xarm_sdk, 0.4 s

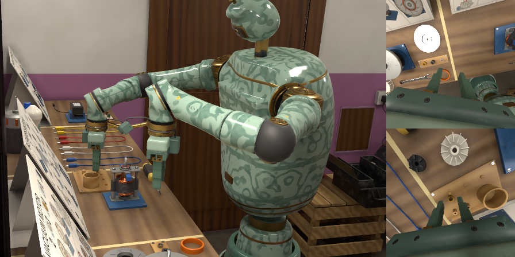R 533 -203 41, 1 1 -100, 26 97 1, 33. L 463 247 170, 0 0 -100, -44 -90 0, 39. Base. Camera 828 1399 682, -34 -89 -30, -94 34 7
right.set_servo_cartesian([532.8, -202.5, 40.8, 179.6, 0.2, 164.9])
right.set_gripper_position(252)
left.set_servo_cartesian([463.0, 246.8, 170.3, 179.9, 0.0, -26.0])
left.set_gripper_position(300)
base.move(0.0, 0.0, 0.0)

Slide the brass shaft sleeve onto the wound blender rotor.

right.set_servo_cartesian([531.5, -201.9, 32.6, 179.6, 0.2, 164.6])
left.set_servo_cartesian([463.4, 246.9, 170.0, 180.1, 0.2, -26.2])
